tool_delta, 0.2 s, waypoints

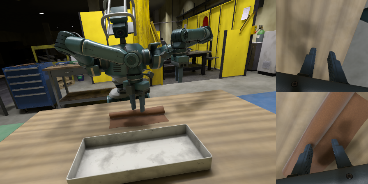R -23 263 543, 0 100 -1, 77 -1 -64, 39. L 196 189 687, 0 100 0, -8 0 100, 25. Base. Camera 1172, -3 33 94, 100 9 0

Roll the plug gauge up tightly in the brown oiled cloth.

R522479498500500500500 L500500500 B500500500
